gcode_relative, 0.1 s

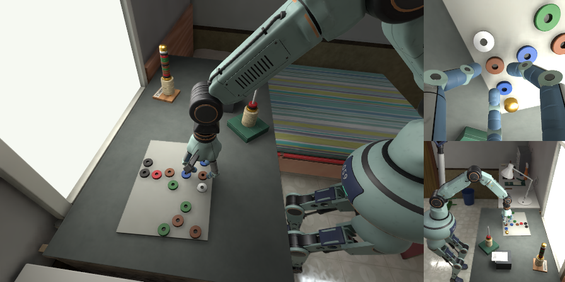R 528 117 55, 1 0 -100, 76 -65 0, 40, tips 0 -28 146, 24 14 146, -24 14 146. Base. Camera 445 460 573, 12 -66 -74, -97 -24 5

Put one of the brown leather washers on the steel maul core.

G91 G1 X0.0 Y-0.2 Z-5.1 A0.0 B0.0 C0.0 S40.4
